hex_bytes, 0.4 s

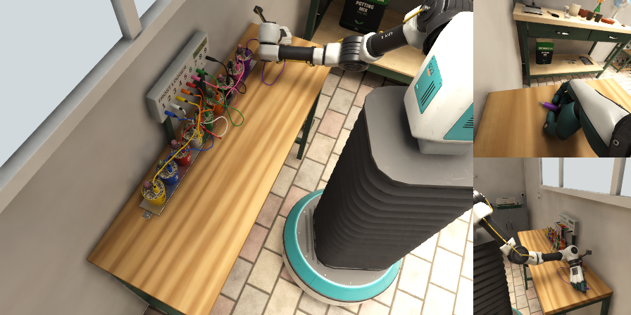R 147 1068 1179, -22 90 38, 86 0 52, 10, tips 17 29 106, 18 65 108, 7 43 74, -10 40 66, -21 39 59. Base. Camera 1064, -1 86 51, 100 1 0

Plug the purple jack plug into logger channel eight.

800800800800800800FDC8088297FD8107B57FD800800800800800800800800800800800800
